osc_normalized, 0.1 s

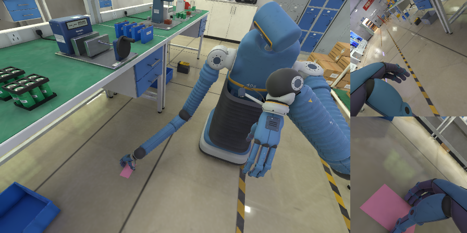R 629 -682 13, 6 -1 -100, 4 -100 1, 72, tips 14 -4 142, 23 83 141, 5 83 140, -11 86 137. L 776 -34 768, 0 0 -100, -100 0 0, 116, tips 15 27 139, 23 -111 142, 6 -111 142, -10 -112 137. Camera 1154 -184 1181, -72 -21 -67, -35 93 8

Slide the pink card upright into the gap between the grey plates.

[0.002, 0.001, 0.001, 0.000, 0.000, 0.000, -0.23, 0.000, 0.000, 0.000, -0.001, -0.012, 0.003, 0.000, 0.000, 0.000, 0.000, -0.006, 0.000, 0.002, 0.002, -0.001, 0.000, 0.000, 0.000, -1.00, 0.000, 0.000, 0.000, 0.000, 0.000, 0.000, 0.000, 0.000, 0.000, 0.000, 0.000, 0.000]
